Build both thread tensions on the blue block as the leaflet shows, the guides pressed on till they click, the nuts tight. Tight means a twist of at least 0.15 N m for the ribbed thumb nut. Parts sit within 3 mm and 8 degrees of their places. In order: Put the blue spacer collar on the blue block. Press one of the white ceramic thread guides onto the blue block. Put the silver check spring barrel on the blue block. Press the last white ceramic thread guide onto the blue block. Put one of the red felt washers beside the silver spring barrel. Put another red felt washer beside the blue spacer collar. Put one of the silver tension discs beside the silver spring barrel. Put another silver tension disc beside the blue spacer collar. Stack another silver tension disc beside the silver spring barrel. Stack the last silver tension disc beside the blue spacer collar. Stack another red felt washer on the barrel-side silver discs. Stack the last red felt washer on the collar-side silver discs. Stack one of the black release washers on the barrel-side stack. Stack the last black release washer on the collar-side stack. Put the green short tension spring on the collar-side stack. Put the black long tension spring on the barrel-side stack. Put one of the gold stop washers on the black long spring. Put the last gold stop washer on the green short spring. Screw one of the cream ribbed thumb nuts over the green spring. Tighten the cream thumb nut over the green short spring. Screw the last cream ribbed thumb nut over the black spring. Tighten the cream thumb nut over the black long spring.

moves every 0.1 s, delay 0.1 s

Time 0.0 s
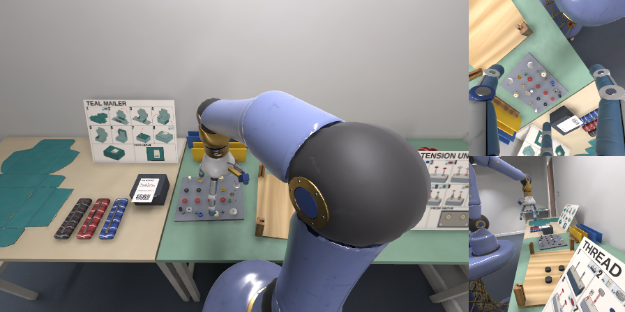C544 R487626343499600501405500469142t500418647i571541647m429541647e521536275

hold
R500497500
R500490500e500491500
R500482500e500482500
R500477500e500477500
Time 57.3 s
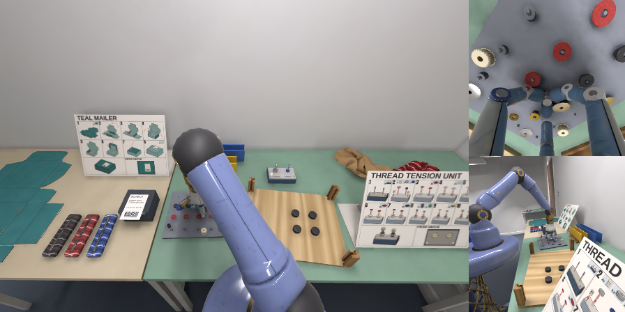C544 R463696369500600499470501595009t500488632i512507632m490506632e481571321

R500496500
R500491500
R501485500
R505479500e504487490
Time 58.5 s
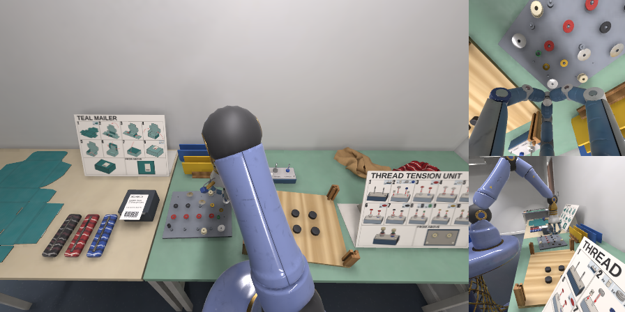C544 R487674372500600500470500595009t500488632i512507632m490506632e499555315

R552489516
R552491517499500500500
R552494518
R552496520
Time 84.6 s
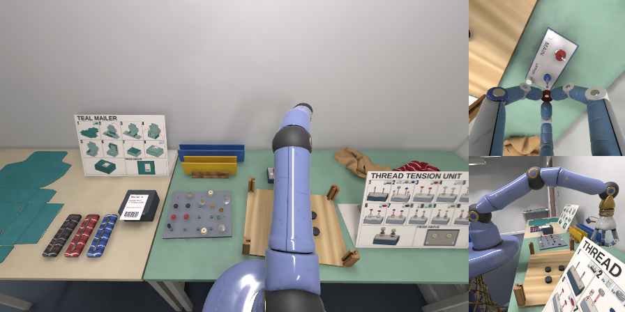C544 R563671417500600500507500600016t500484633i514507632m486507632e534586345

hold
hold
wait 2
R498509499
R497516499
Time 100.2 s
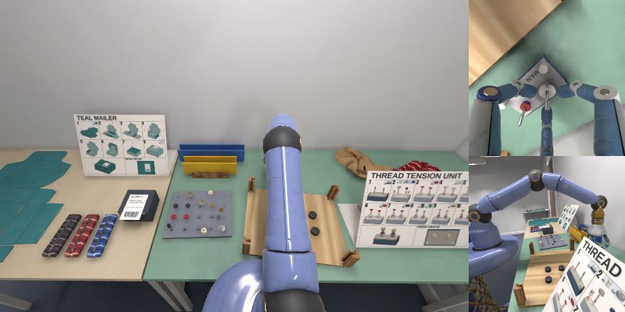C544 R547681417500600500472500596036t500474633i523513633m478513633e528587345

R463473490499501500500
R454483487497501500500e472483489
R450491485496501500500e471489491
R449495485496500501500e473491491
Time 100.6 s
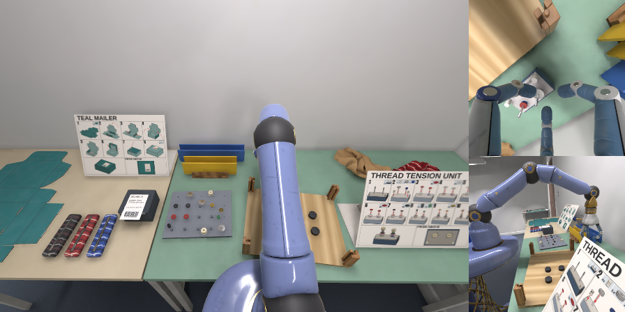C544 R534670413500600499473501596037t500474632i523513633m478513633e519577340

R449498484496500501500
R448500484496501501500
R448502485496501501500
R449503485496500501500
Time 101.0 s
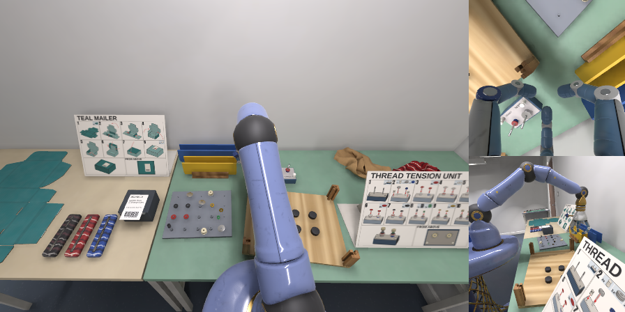C544 R515669407499600494473505596037t500474632i523513633m478513633e508574337

R449504485496500500500
R449506485496501500500
R449508485497501501500
R449509485497501501500
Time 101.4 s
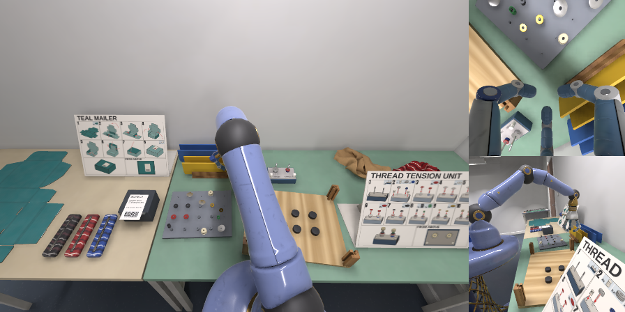C544 R490671400499599488474511596037t500474632i523513633m478513633e499575334

R449510485496500501500
R450512485496500501500
R451515486497500501500
R452517486497501501500
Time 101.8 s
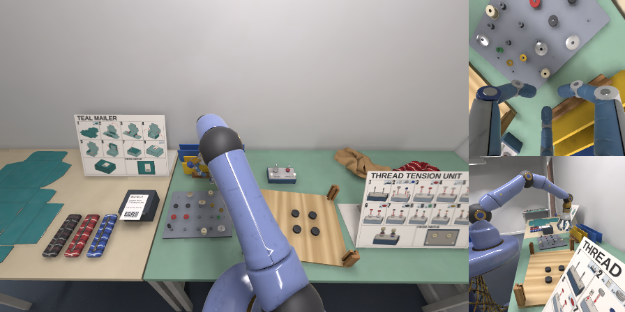C544 R469675394498598483475516595037t500474632i523513633m478513633e490580333

R457520487497501501500
R464521489497501501500
R476520493497500501500
R487517496498500501500
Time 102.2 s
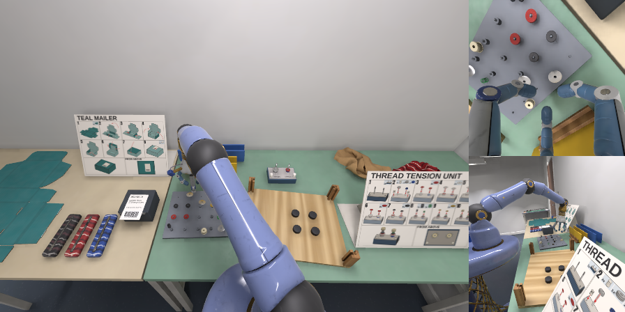C544 R451683388497598478476521595037t500474632i523513633m478513633e482589334

R495510498
hold
R500500500
hold
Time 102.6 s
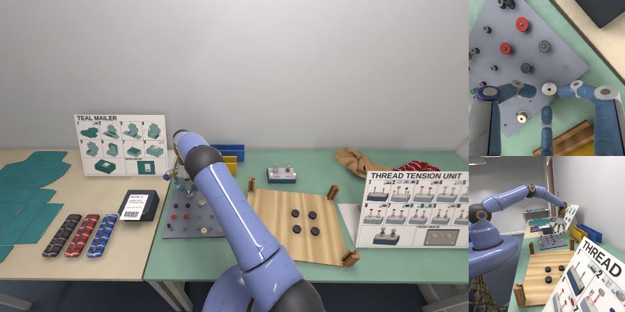C544 R447688387497597476475522594037t500474632i523513633m478513633e480594335

hold
R500500500
R500501500
R501509500
R501516500
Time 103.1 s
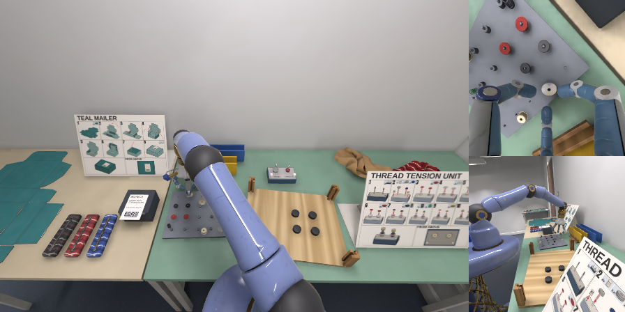C544 R447688387496597476475522594037t500474632i523513633m478513633e480594335

R500517500
R500514500
R501511500
R501507500500500500500
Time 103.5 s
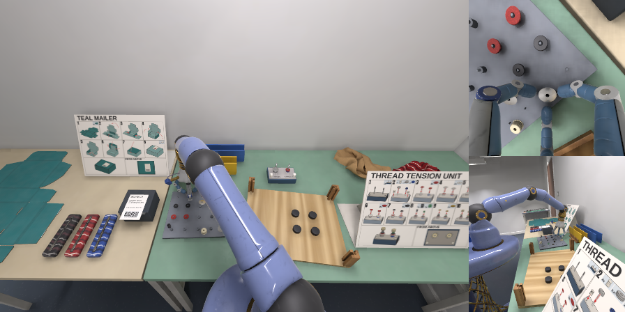C544 R447695387496597476475522594037t500474632i523513633m478513633e480598336

R500503500m499501500
hold
hold
Rt500503500i498498500m501500502
Rt500505500i496497500m503499501
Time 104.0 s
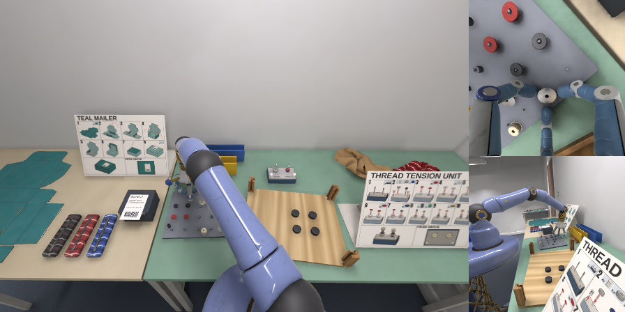C544 R447696387497597476475522594036t500474632i523513633m478512631e480599336

Ri496497500
Rt500504500i495498500m503499501
Rt500503500i495498500m503499501
Rt500503500i495498500m503499501
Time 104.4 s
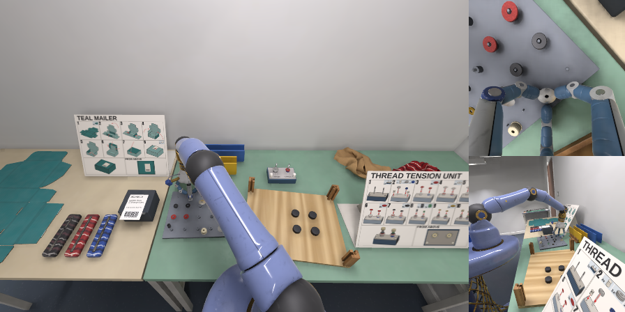C544 R447696387497597476475522594026t500479632i518510633m482510631e480599336

Rt500503500i496497500m503499501
Rt500500499i498499498m501500500
Rt500502498i495497496m504498498
hold
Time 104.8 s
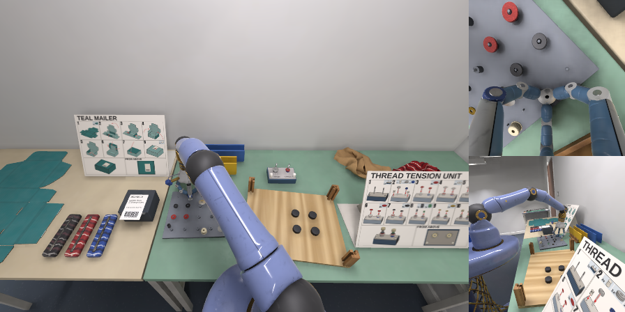C544 R447696387496597476475522594023t500480633i516510633m483510632e480599336

hold
hold
R500497499
R500492499
R502485500
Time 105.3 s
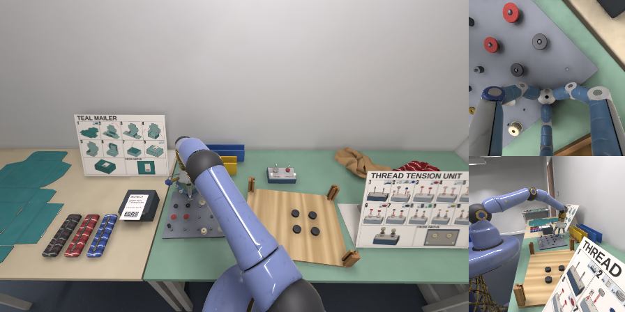C544 R447695387497597476475522594023t500480632i516510633m482509632e480598336

R506479502
R519474505501501499500e506479496
R532472508502503499500e511473496
R543474510502503499500e517472497
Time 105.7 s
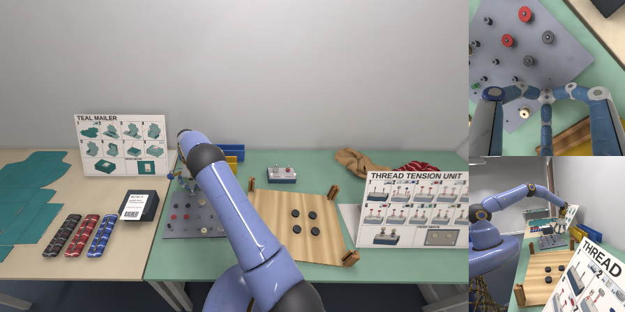C544 R452686389497597477477521595023t500480632i516510633m482509632e482592335

R549477513502503499500
R552480514502503499500
R552482513502503499500
R552484513503502499500
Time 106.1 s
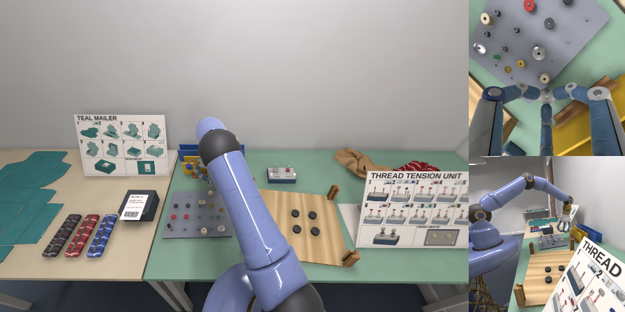C544 R473677394496598481481518597023t500480632i516510633m482509632e490581334

R552486514503502499500
R553487514502503499500
R553488513502503499500
R553489513503503499500
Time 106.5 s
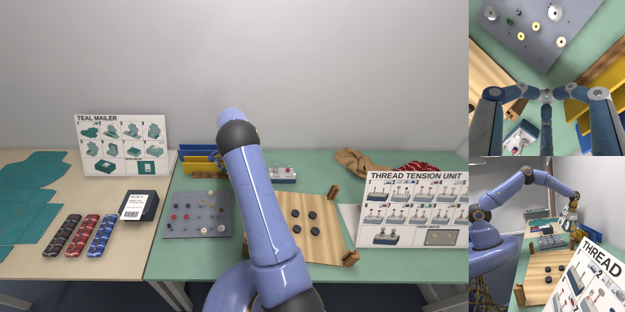C544 R495672400497599485485514598023t500480632i516510633m482509632e500576335

R553489514503503499500
R554491514503503498500
R554492514503503498500
R554493514503503499500
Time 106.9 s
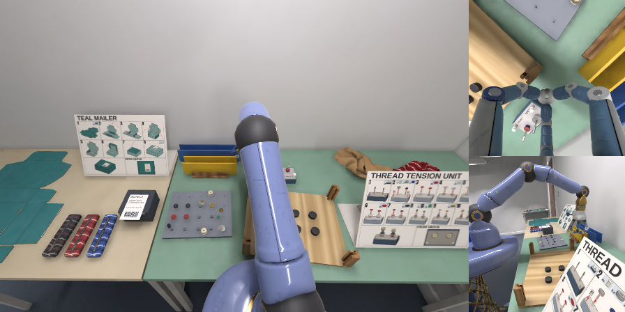C544 R518667405498599490489510599023t500480632i516510633m482509632e510574337

R554494514502502499500
R554495514503502499500e523510508
R553496514503503499500
R553498513503503499500
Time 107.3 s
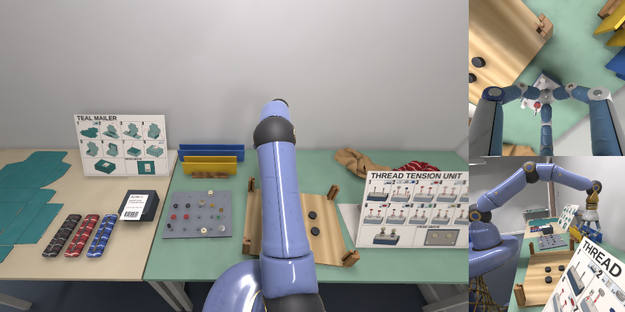C544 R540665411498600493493507600023t500480632i516510633m482509632e521577340

R552500513503503499500
R542504511503503499500
R530507508503503499500i496497498m505498497
R516510504503502499500
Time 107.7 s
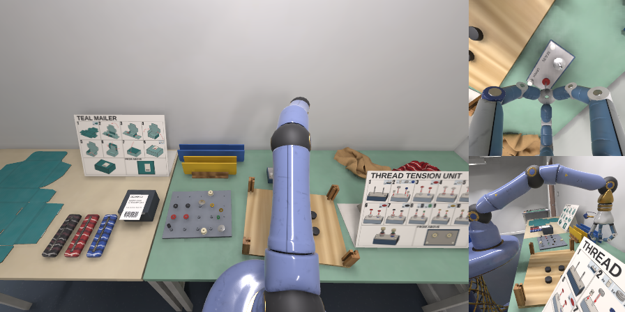C544 R558665416499600496497504600023t500480632i516510633m482509632e532584344

R506510501503502499500
hold
R499502500
hold
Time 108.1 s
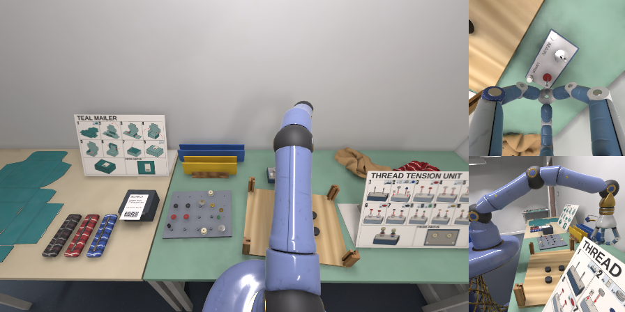C544 R563669417500600500500500600023t500480632i517509633m483509632e534585344

hold
hold
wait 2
R499512499
R498522498
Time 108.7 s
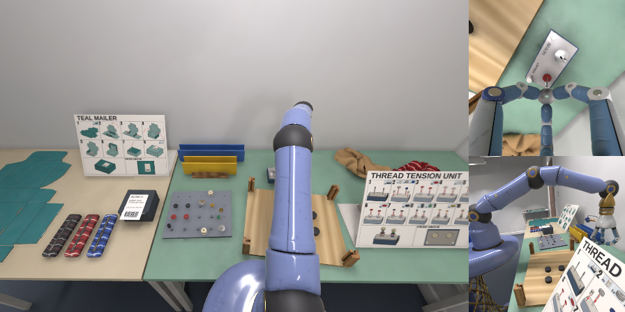C544 R562669417500600500500500600023t500480632i517509633m483509632e534585344

R499521499
R500511501
R501506501
R502504501
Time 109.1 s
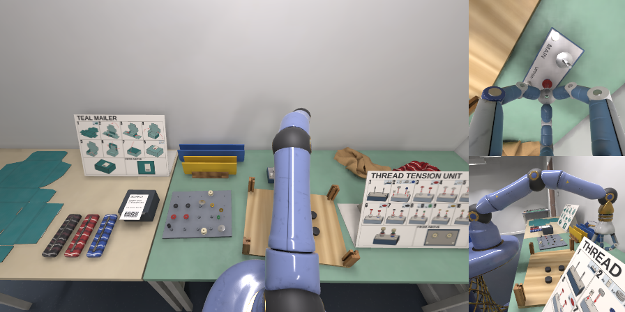C544 R562676417500600500500500600023t500480632i517509633m483509632e534588345

R502503500
R501502500
hold
hold
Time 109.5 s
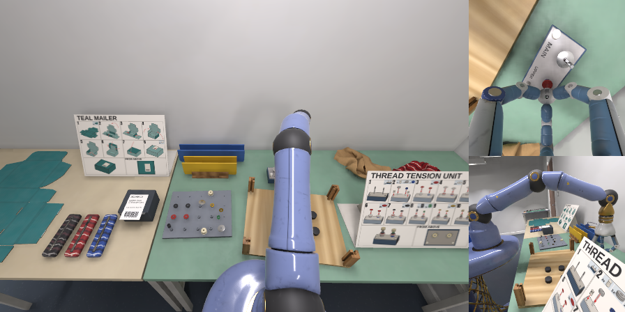C544 R563678417500600500500500600023t500480632i517509633m483509632e535589346

hold
R500506500
R500512500
R500516500
R500516499
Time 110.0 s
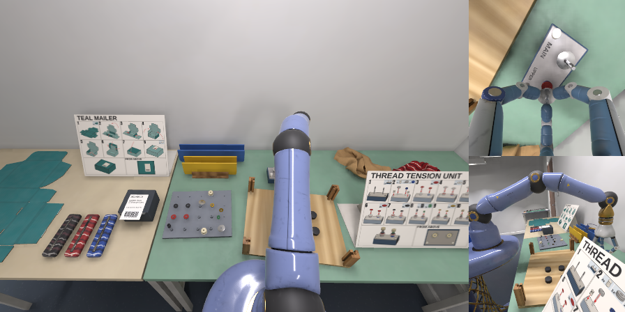C544 R563680417500600500500500600023t500480632i517509633m483509632e535591346

R500513499
R500509500t500501499i496498497m503498498
R500505500t500501500i499499499m501499499
Rt500499500i501500500m499500500
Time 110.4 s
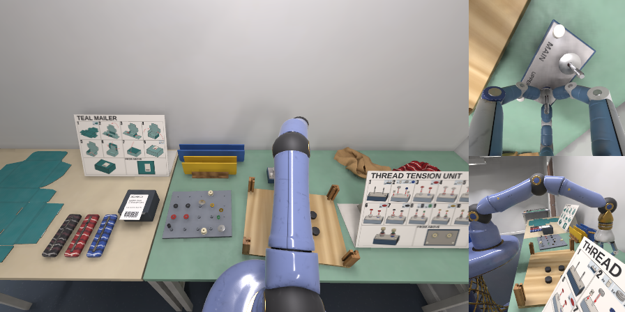C544 R563686417500600500500500600023t500480632i517509633m483509632e535593347

Rt500499500i502501500m499501500
Rt500498500m498502500
Rt500495500i505504500m496503500
Rt500496500m497502501
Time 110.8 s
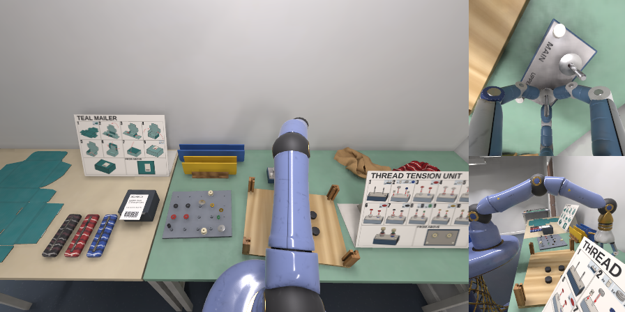C544 R563687417500600500500500600026t500478633i518510633m482510632e535594347

Ri503502500m498502501
Rm499501501
hold
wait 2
R500487500t500499500i501501500m499501500
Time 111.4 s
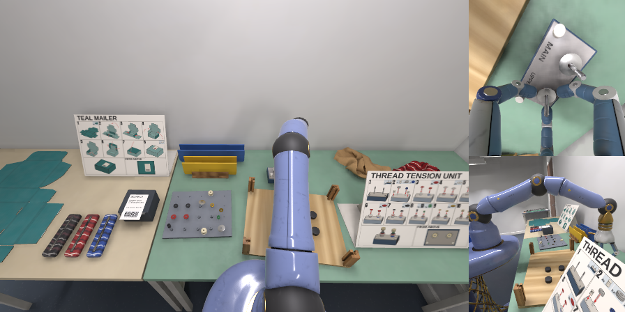C544 R563687417500600500500500600035t500474633i522513633m479512633e535594347

R498474499
R492463493
R484460485m499500500
R474465476500501499500
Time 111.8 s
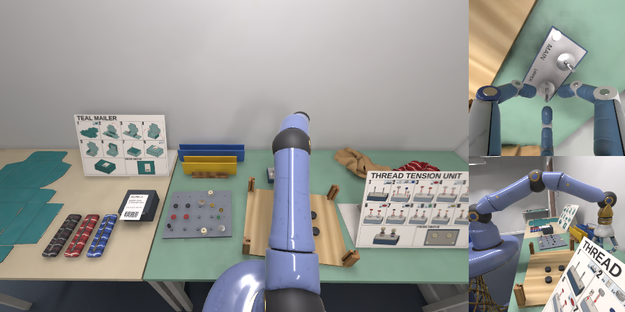C544 R561678416500600500500500600037t500474633i523513633m478513633e534587345

R466475469500502497500
R461484465499502496500e464462474
R460490463499502497500e465468473
R459495462499503497500e468472473
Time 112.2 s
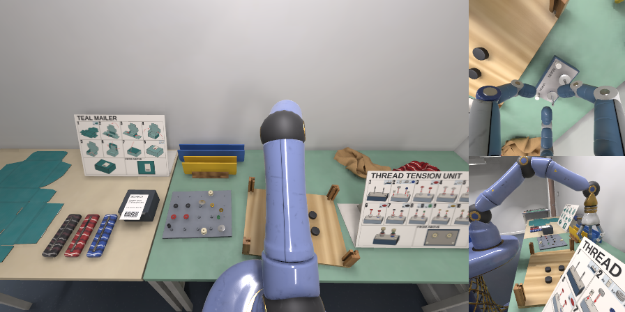C544 R549666405503600501502499600037t500473633i523514633m477513633e522569335

R459499462499503497500
R459502463499503496500
R459504463499502496500
R459506463499502497500
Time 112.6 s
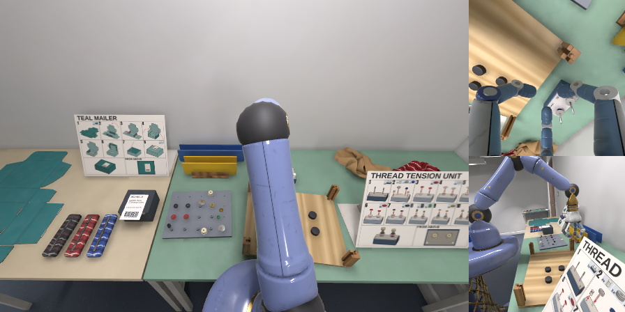C544 R532666389508600501506499600037t500473633i523514633m477513633e510558323

R459509463499503497500
R460511464499503497500
R461513464499503497500
R461514464499502497500
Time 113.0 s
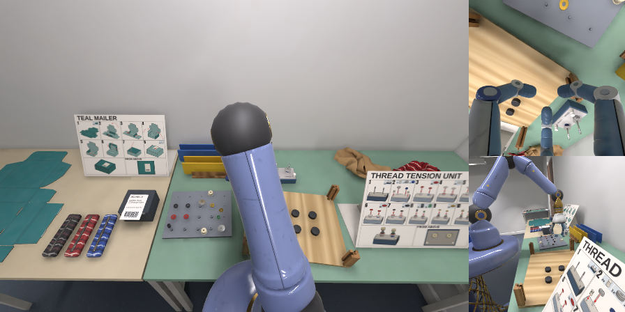C544 R515669374513599500510499600037t500473633i523514633m477513633e500553313

R462516465499502497500
R462518466500503497500
R463520467500503496500
R466522469500502497500
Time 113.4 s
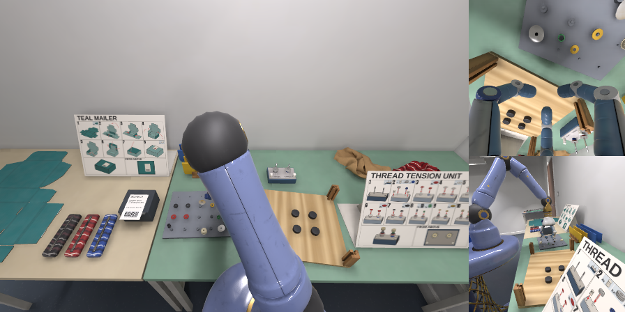C544 R498676359517598499513498599037t500473633i523514633m477513633e489553306

R471522473499502497500
R480519481500502498500
R487515489500502498500
R494508495
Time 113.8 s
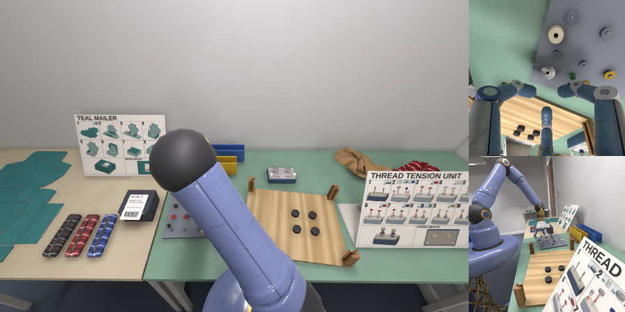C544 R487684349522598498516498599037t500473633i523514633m477513633e478558302

R498503499
hold
R500500500
hold
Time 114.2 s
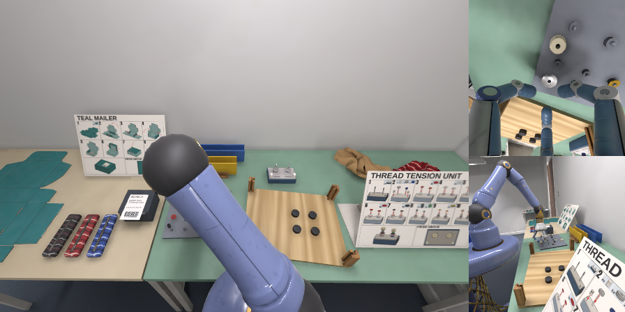C544 R485688347523597498518498598037t500473633i523514633m477513633e476560302

hold
R499510500500500501500
R499520500499500502500
R499520500
R500515500
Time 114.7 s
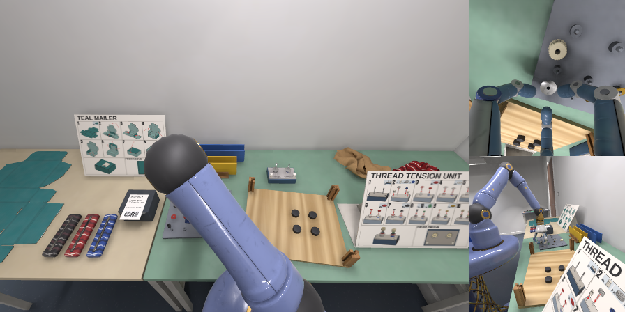C544 R484693347522598497518499598037t500473633i523514633m477513633e475562305

R500510499
R500507500
R500503500
hold
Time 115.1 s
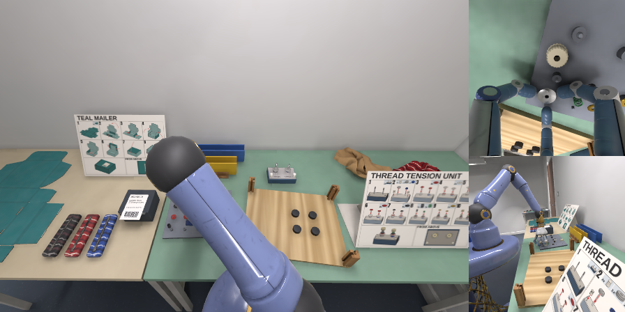C544 R484697347521598498518499598036t500473633i522513632m477513633e474565308

Ri502500501
Rt500503500i499499501m503499500
Rt500505500i497498501m505498500
Rt500505500m505497500
Rt500504500i497498501m505497500
